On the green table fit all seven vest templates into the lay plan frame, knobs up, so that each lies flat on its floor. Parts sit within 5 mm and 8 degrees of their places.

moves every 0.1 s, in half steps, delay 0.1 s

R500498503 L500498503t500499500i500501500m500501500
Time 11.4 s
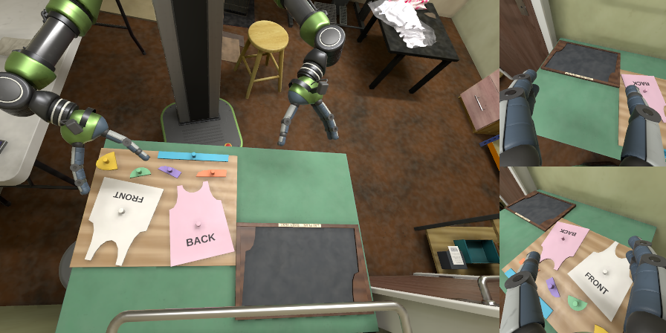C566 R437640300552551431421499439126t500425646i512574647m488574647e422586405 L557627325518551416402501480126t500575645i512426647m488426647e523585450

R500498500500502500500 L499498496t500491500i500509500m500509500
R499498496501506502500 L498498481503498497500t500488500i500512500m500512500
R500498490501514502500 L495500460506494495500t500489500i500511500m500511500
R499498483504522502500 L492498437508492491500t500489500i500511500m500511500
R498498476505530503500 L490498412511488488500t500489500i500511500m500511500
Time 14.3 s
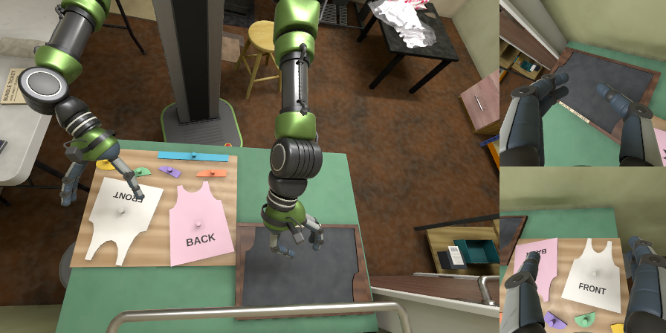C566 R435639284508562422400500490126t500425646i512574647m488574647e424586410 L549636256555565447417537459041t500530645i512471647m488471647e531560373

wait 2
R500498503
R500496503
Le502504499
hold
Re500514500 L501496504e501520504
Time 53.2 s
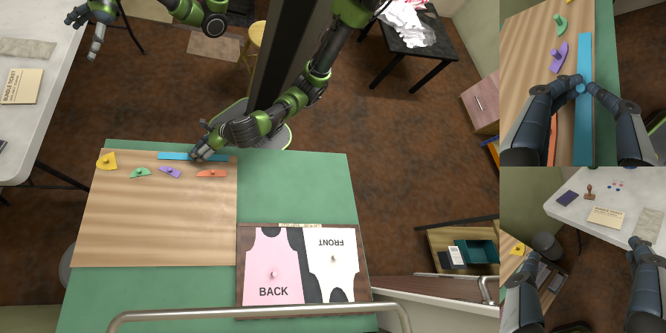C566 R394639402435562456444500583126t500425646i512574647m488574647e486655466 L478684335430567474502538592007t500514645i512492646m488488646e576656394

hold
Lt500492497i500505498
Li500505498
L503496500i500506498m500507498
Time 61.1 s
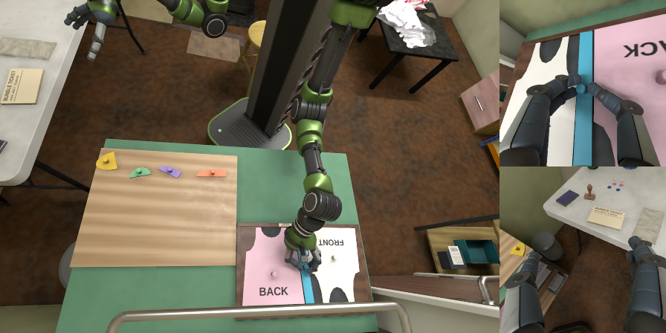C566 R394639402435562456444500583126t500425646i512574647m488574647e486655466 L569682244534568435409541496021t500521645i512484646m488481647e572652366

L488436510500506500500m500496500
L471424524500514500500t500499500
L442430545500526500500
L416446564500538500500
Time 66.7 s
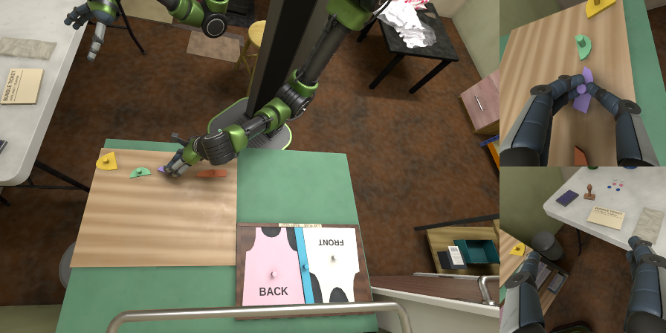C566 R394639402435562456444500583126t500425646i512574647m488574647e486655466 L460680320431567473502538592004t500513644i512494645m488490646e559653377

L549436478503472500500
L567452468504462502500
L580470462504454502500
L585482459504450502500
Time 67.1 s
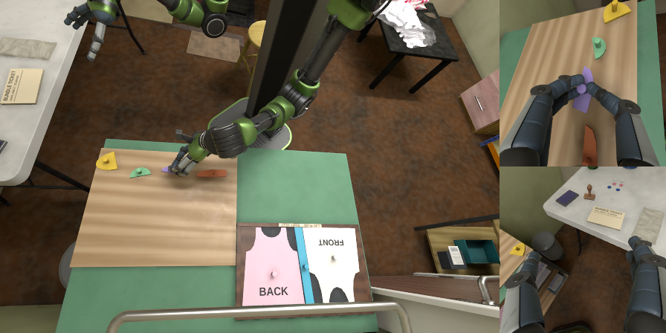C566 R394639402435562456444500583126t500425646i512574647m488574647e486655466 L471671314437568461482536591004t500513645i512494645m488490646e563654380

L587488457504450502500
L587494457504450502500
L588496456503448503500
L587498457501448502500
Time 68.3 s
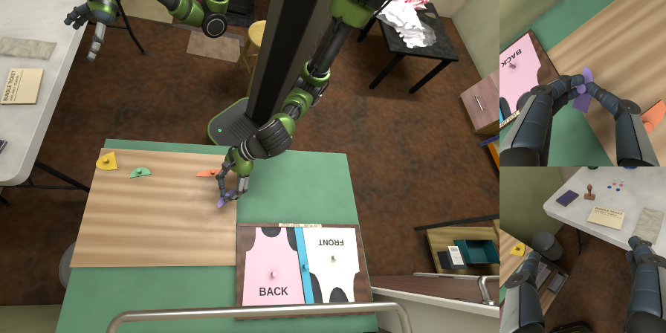C566 R394639402435562456444500583126t500425646i512574647m488574647e486655466 L512670293482569429419530550004t500513645i512494645m488490646e575656394

L585498456501450504500
L587498454501450504500
L587500454501448504500
L587500454500448503500
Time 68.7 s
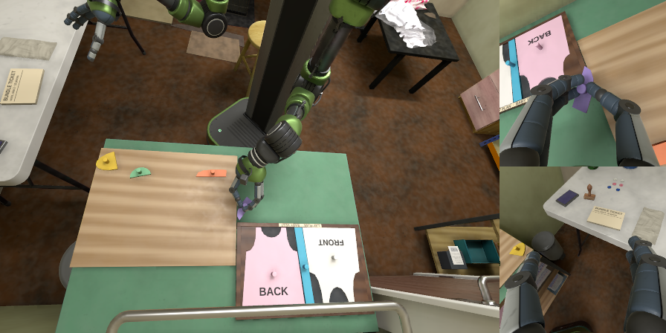C566 R394639402435562456444500583126t500425646i512574647m488574647e486655466 L525670285501569428407528526004t500513645i512494645m488490646e575656395

L587498454500448503500
L587498454500448503500
L587498454498448504500
L585500456498448504500
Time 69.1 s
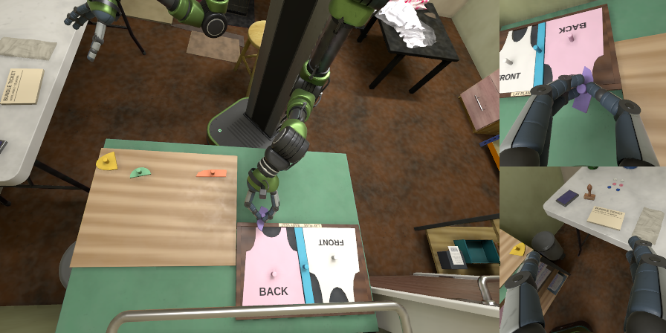C566 R394639402435562456444500583126t500425646i512574647m488574647e486655466 L537670279517569430404526503004t500513645i512494645m488490646e575656393

L585500456498450504500
L584502454498450504500
L581506457498452504500
L573512460497456503500
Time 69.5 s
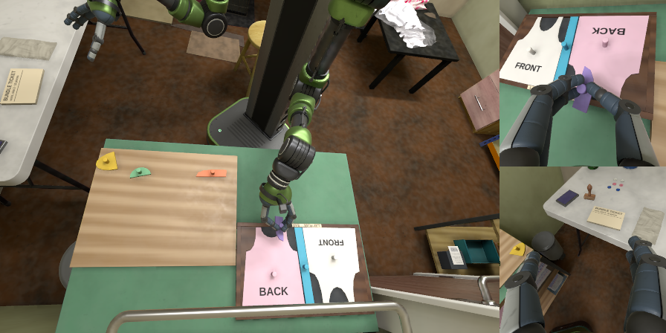C566 R394639402435562456444500583126t500425646i512574647m488574647e486655466 L551671271533570436406524476004t500513645i512494645m488490646e573656389

L563522466498462501500
L551528474498470501500
L536534484498480501500
L521536491
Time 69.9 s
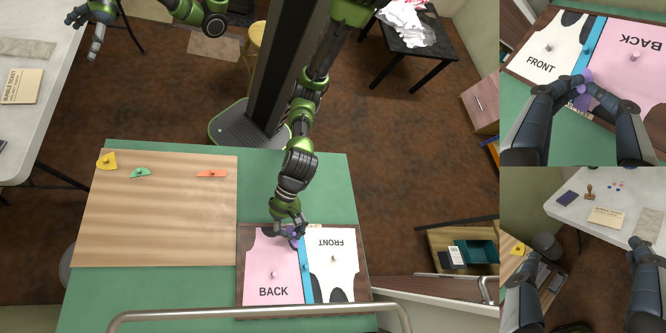C566 R394639402435562456444500583126t500425646i512574647m488574647e486655466 L560676267544570443412523459004t500513645i512494645m488490646e572655386

L510532497
L503524500500498500500
L501516502
L501510502
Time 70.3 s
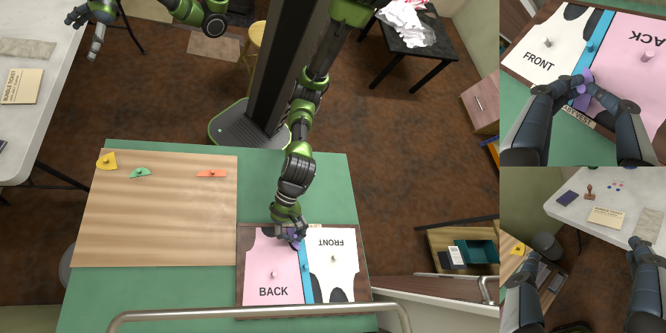C566 R394639402435562456444500583126t500425646i512574647m488574647e486655466 L561679266545570444412523458004t500513645i512494645m488490646e573655386

hold
hold
hold
hold
L501498502500508503500
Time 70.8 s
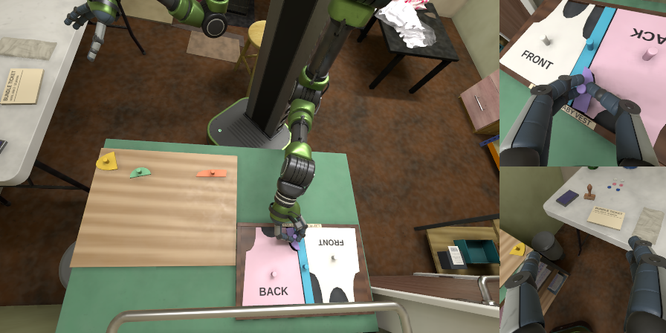C566 R394639402435562456444500583126t500425646i512574647m488574647e486655466 L561680266545570444412523458004t500513645i512494645m488490646e573655387

L504500502501514507500
L505500503502520512500
L507500502502522512500
L504504502500518510500
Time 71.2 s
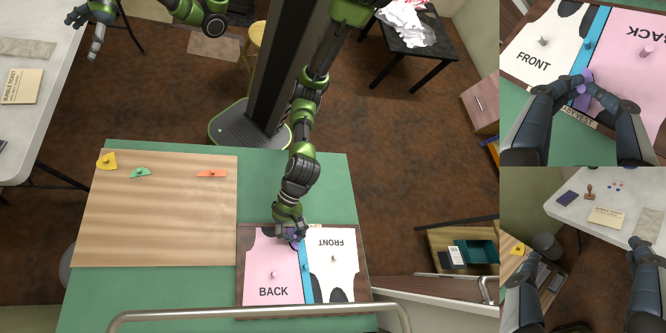C566 R394639402435562456444500583126t500425646i512574647m488574647e486655466 L561680266537572441408519466004t500513645i512494645m488490646e573656388

L503510500
L501512502
L503512503
L504508505502500499500
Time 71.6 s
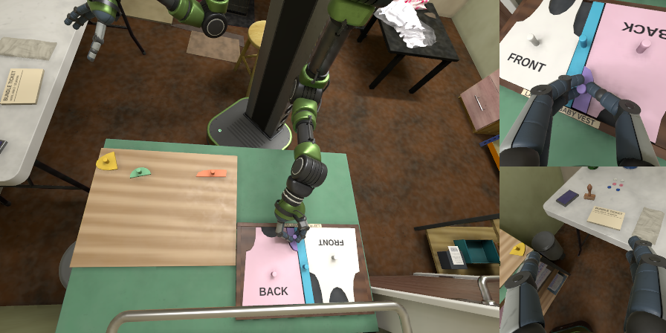C566 R394639402435562456444500583126t500425646i512574647m488574647e486655466 L561682266532573439406516470004t500513645i512494645m488490646e573656389

L508504506
L507502505505500493500
L503502503508500488500
L497504500512500483500
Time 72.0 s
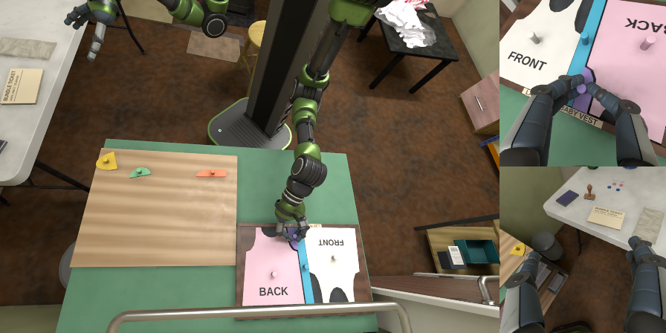C566 R394639402435562456444500583126t500425646i512574647m488574647e486655466 L562683267534573441406520470004t500513645i512494645m488490646e573656389

L496506498512498483500
L496504498509498485500m500506498
L497502500
L497502500503500495500t500495498i500504498m500507497
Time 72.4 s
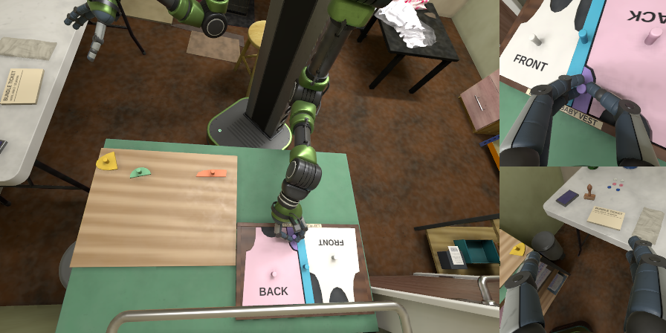C566 R394639402435562456444500583126t500425646i512574647m488574647e486655466 L561684266541573445409529471004t500513645i512494646m488490646e573655385

Lt500494498i500505498m500508497
hold
Lt500494498i500506498m500509496
L501502502
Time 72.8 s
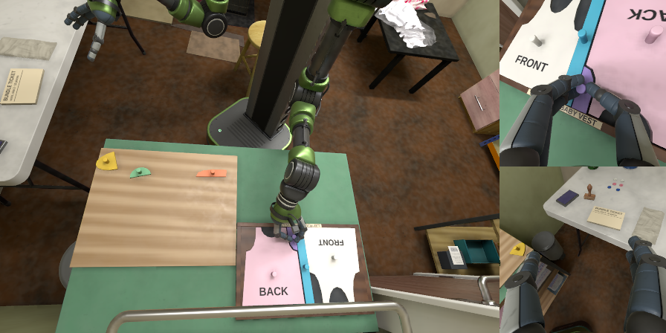C566 R394639402435562456444500583126t500425646i512574647m488574647e486655466 L561684266541573445409530471003t500512644i512494646m488489646e572655384

Lm500510496
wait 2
L501500502t500497499i500503499m500505498
Lt500499500i500499500m500501500
L501498502t500502500i500498500m500498500
L501496502t500503500i500497500m500497500
L501492502t500505500i500497500m500496500
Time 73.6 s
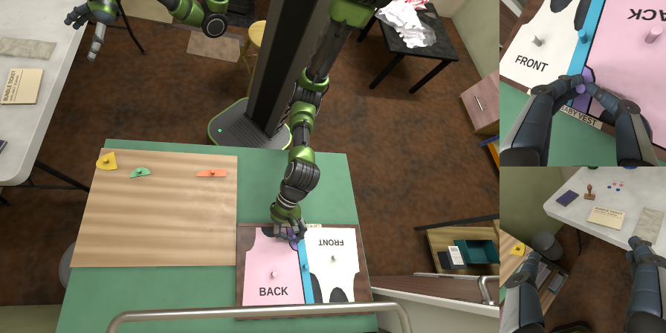C566 R394639402435562456444500583126t500425646i512574647m488574647e486655466 L561684266541573445409530471005t500513644i512492646m488488647e572655384

L501488502t500510501i500488500m500491500
L501472502t500516501i500481500m500487500
L500456503t500510501i500484501
L489436509
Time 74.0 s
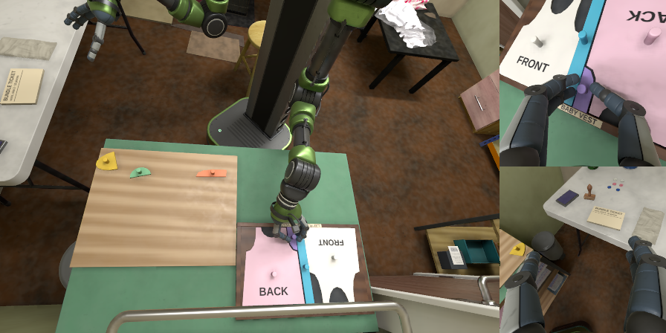C566 R394639402435562456444500583126t500425646i512574647m488574647e486655466 L561681266541573445409530471028t500525645i512480646m488478647e572655384

L474426522499498498500
L445430543i500499500
L417446566499496496500
L397466582499496496500
